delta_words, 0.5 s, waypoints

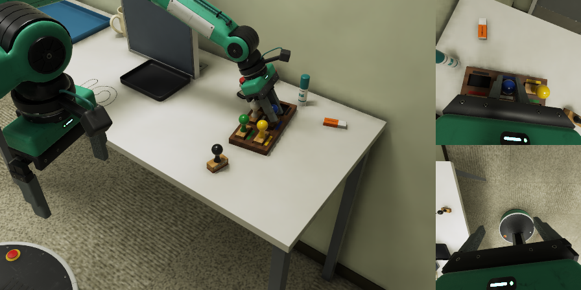R -206 437 423, 0 100 0, -45 0 -89, 110. L 143 721 929, 44 86 -25, -47 -1 -88, 26. Camera 774, -1 67 75, 100 1 0

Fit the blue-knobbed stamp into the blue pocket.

R right 0 tipaway 0 L down 1 tipaway 0 close 26
